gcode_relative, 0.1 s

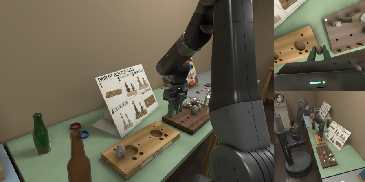R 348 -327 107, 0 0 -100, -44 -90 0, 23. Base. Camera 124 390 483, 48 -80 -35, -85 -53 5

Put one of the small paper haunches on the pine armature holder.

G91 G1 X7.6 Y23.3 Z1.7 A0.0 B0.0 C0.0 S18.4
